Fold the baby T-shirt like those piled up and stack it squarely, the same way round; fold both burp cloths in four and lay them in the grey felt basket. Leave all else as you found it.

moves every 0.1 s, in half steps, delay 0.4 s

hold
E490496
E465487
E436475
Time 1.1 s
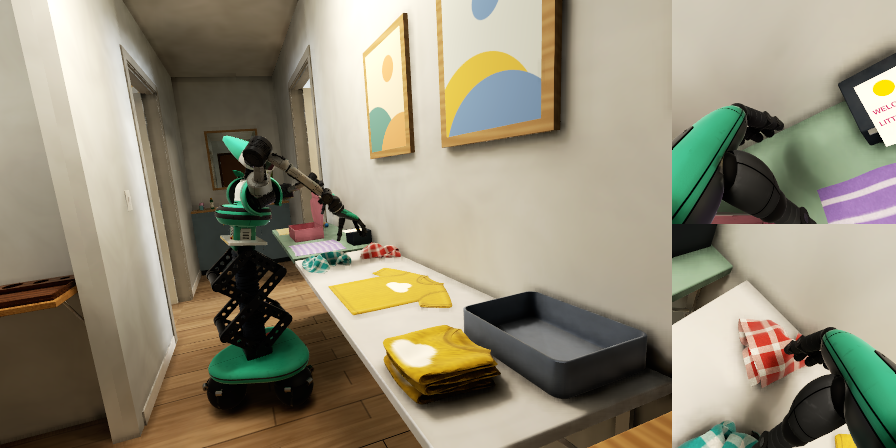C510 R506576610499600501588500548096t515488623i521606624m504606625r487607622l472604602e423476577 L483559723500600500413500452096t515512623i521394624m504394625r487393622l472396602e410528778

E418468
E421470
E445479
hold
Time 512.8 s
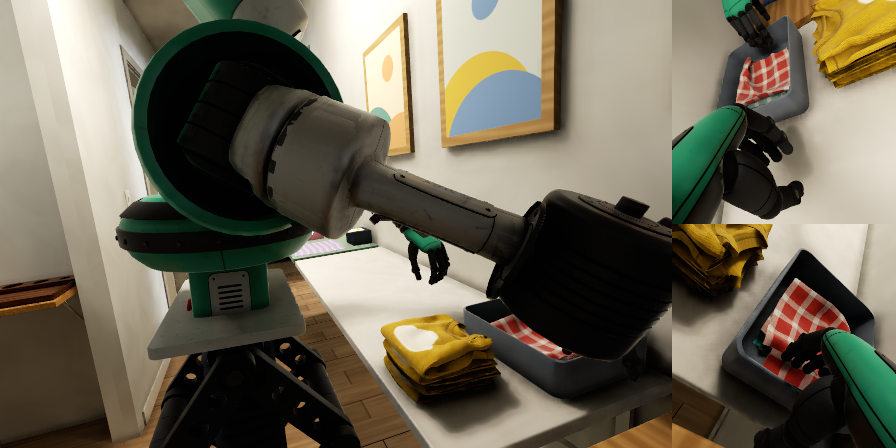C510 R601588375502600492469508595080t515499624i521594625m504594625r487595622l473593608e546524307 L553578459500600500439500579030t515476624i521431625m504431626r487430621l473428609e463508503

hold
hold
R500500500
hold
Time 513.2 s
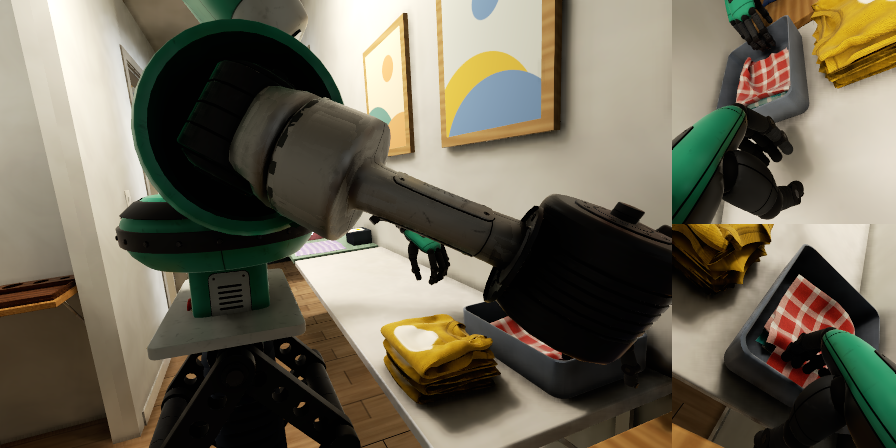C510 R601591375502600492469508595080t515499624i521594625m504594625r487595622l473593608e545525307 L553578459500600500439500579030t515476624i521431625m504431626r487430621l473428609e463508503

hold
R500504500
R500510500
R500512500
R500512500
R500510500
R500510500
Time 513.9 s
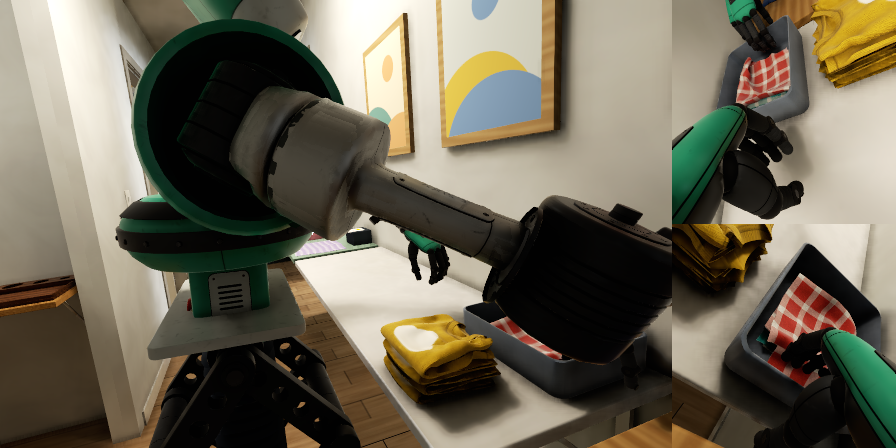C510 R601592375503600492469508595080t515499624i521594625m504594625r487595622l473593608e545526308 L553578459500600500439500579030t515476624i521431625m504431626r487430621l473428609e463508503

R500510500
R500510500
R501510498
R501508498
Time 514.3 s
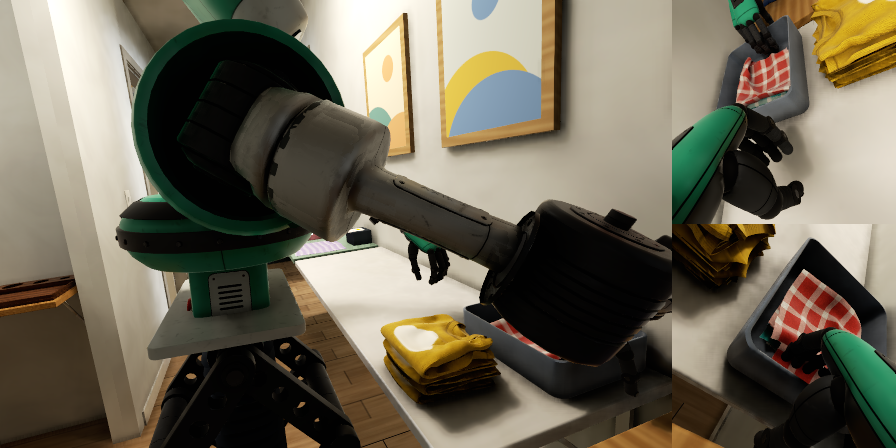C510 R601594375502600492469508595080t515499624i521594625m504594625r487595622l473593608e545526309 L553578459500600500438500579030t515476624i521431625m504431626r487430621l473428609e463508503

R500504500
hold
hold
hold
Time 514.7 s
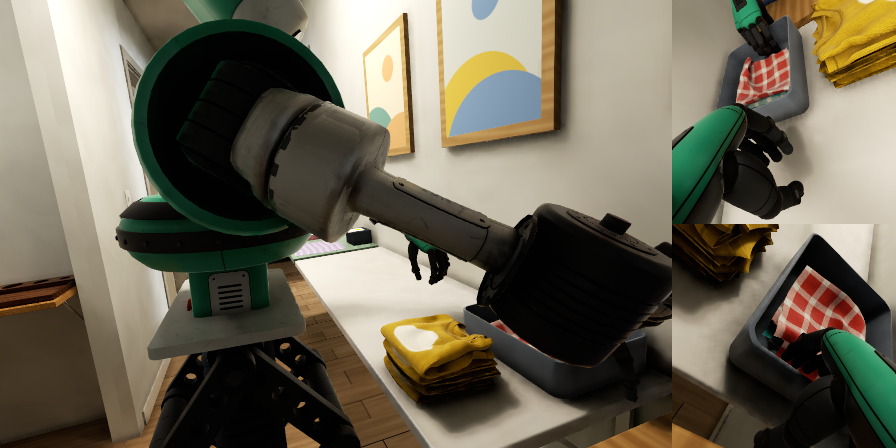C510 R601597375502600492469508595080t515499624i521594625m504594625r487595622l473593608e545527310 L553578459500600500438500579030t515476624i521431625m504431626r487430621l473428609e463508503

R500500500
R500502500
hold
R500502500
R500502500
R498502499
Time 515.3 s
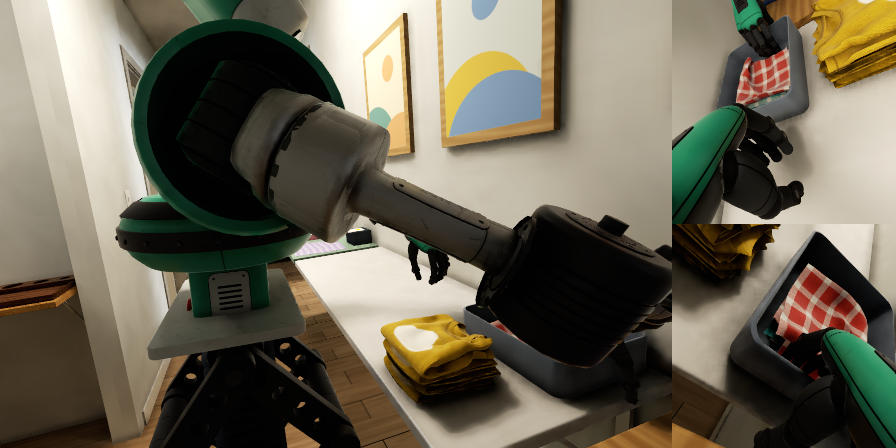C510 R601597375502600492469508595080t515499624i521594625m504594625r487595622l473593608e545528310 L553578459500600500438500579030t515476624i521431625m504431626r487430621l473428609e463508503

hold
hold
hold
R498500499
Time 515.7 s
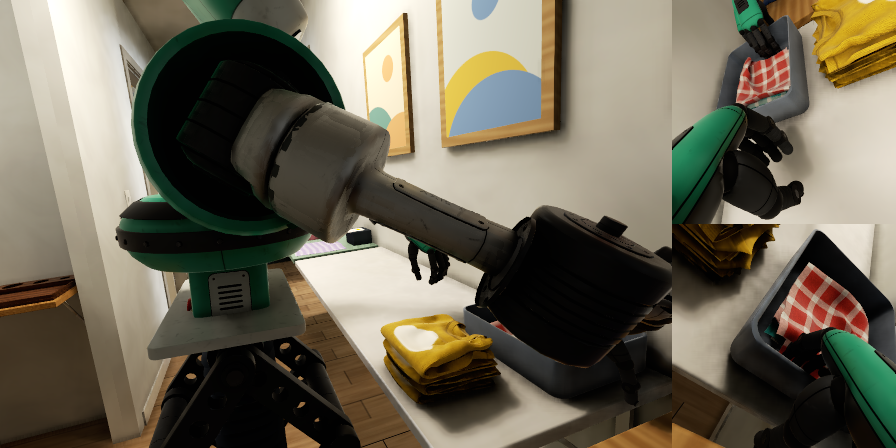C510 R601598375502600492469508595080t515499624i521594625m504594625r487595622l473593608e545528310 L553578459500600500439500579030t515476624i521431625m504431626r487430621l473428609e463508503

R496502499
R494502500
R492502500
R490502499
R488502498
R487502500
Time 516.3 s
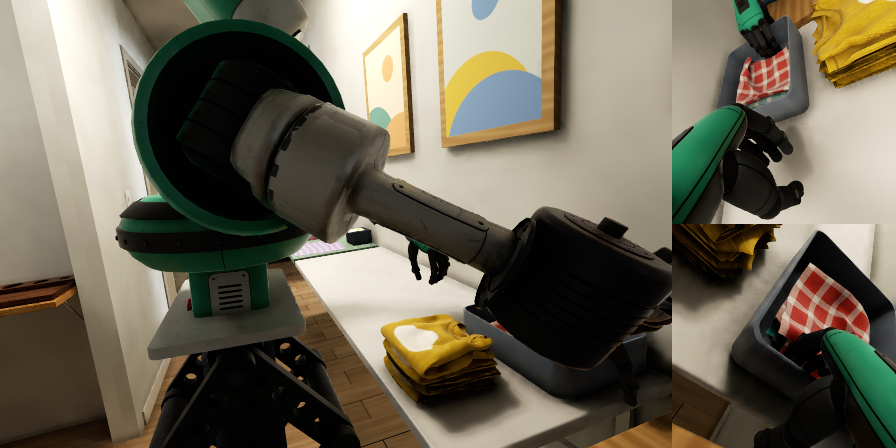C510 R600598375503600492469508595080t515499624i521594625m504594625r487595622l473593608e545528310 L553578460500600500439500579030t515476624i521431625m504431626r487430621l473428609e463508503

R489502501
R489502501
R489502501
R490502499m501501501
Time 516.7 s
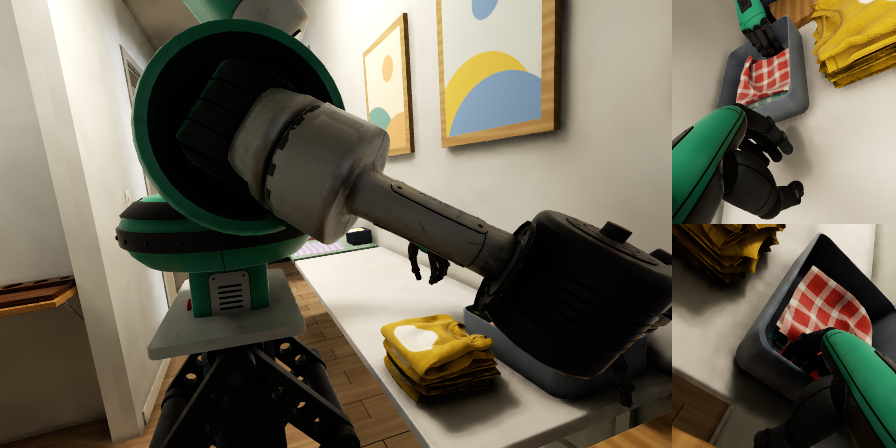C510 R598599375503600493469508595080t515499624i521594625m504594625r487595622l473593608e544528308 L553578460500600500438500579030t515476624i521431625m504431626r487430621l473428609e463508503

R492502500
hold
hold
R498504499m501502500
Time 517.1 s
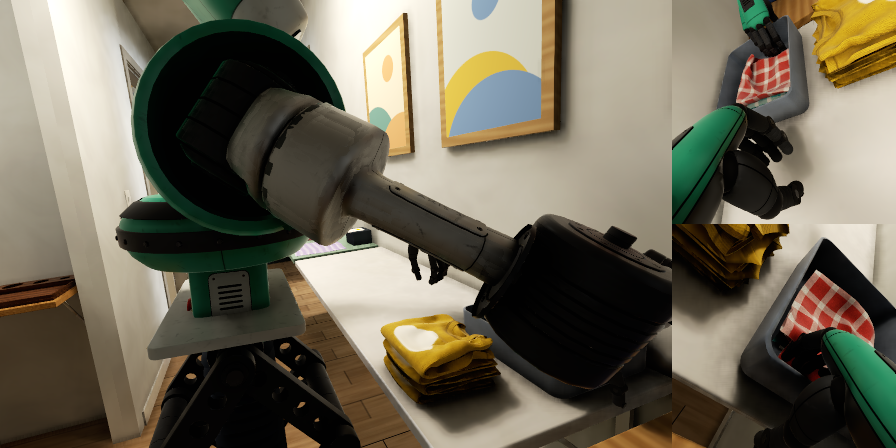C510 R596599375503600493470508595080t515499624i521594625m504594625r487595622l473593608e543529306 L553578459500600500439500579030t515476624i521431625m504431626r487430621l473428609e463508503

hold
R498494499
R498482499m501503500
R500474500m501501500
R501474498m500499500
R501476498
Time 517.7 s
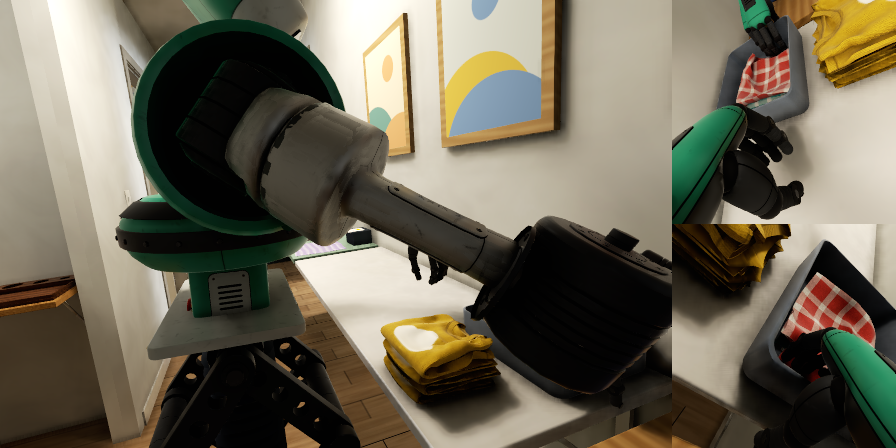C510 R595598375503600493470507595080t515499624i521594625m504593625r487595622l473593608e542529305 L553578459500600500439500579030t515476624i521431625m504431626r487430621l473428609e463508503

R500476500m499499500
R500484500
hold
R500498500
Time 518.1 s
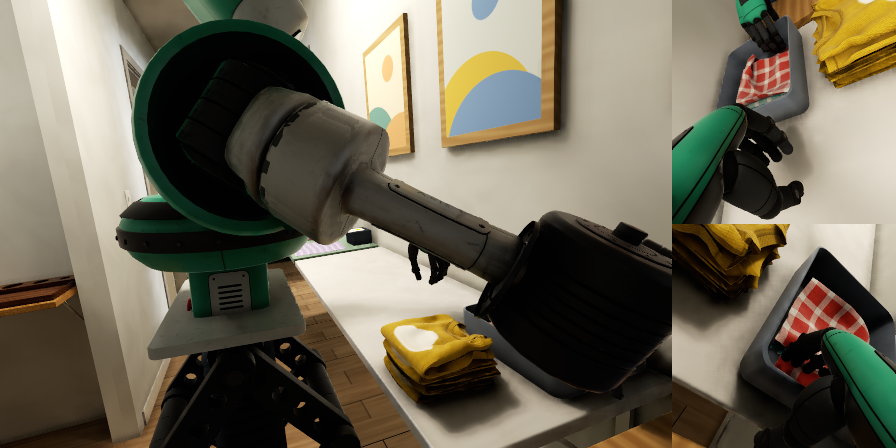C510 R595594375503600492469508595081t515499624i521594625m505595625r487595622l473593608e543528304 L553578459500600500439500579030t515476624i521431625m504431626r487430621l473428609e463508503

hold
hold
R500498500 L500498500
Re504504495 L500496500e498506501
R500498500e505512491 Le496514505
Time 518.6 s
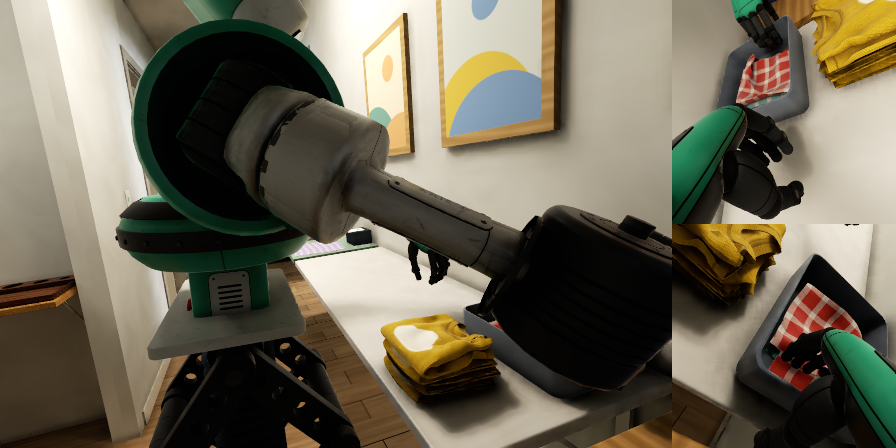C510 R595591375502600492469508595080t515499624i521594625m504595625r487595622l473593608e543527303 L553578460500600500438500579030t515476624i521431625m504431626r487430621l473428609e463508503

Re506522487 Le496520505
Re506524487 Le496522507
Re509526486 Le496526507
Re508526488 Le496526507
Re507526490 Le498524506
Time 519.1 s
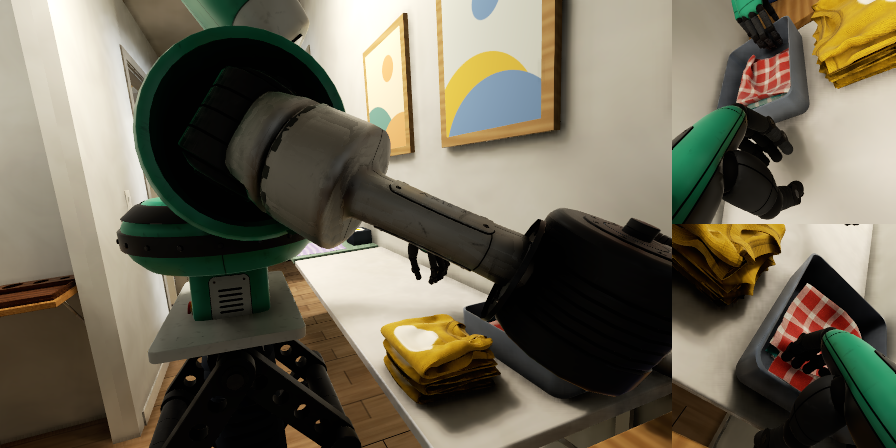C510 R595591375503600492469508595080t515499624i521594625m504595625r487595622l473593608e544528302 L553578459500600500439500579030t515476624i521431625m504431626r487430621l473428609e462509503

R500498500e507522492 L500498500e498520506
Re506518494 L498502499e499518504
R500500500 L500500500e499510502
hold
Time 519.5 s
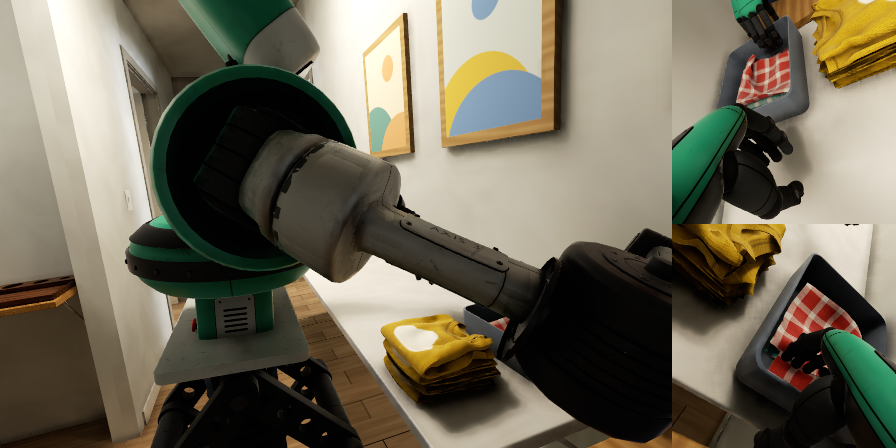C510 R595591375503600492469508595080t515499624i521594625m504595625r487595622l473593608e545533299 L553578459500600500438500579030t515476624i521431625m504431626r487430621l473428609e462515505

hold
hold
hold
hold
